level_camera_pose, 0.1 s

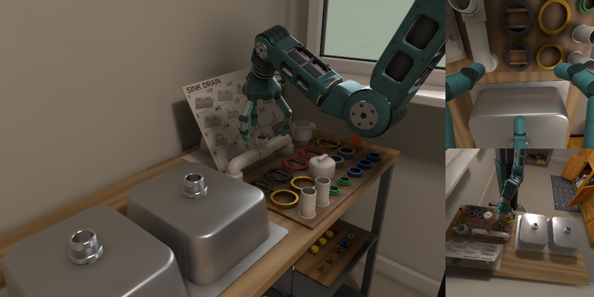R 89 355 865, 0 100 0, 25 0 -97, 98, tips 0 -57 153, 50 29 153, -50 29 153. Base. Camera 553, -2 43 90, 100 4 0
R522589466500600500525500403098t500500500i500500500m500500500 B500500500

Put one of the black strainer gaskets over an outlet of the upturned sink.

R522594466500600500525500403099
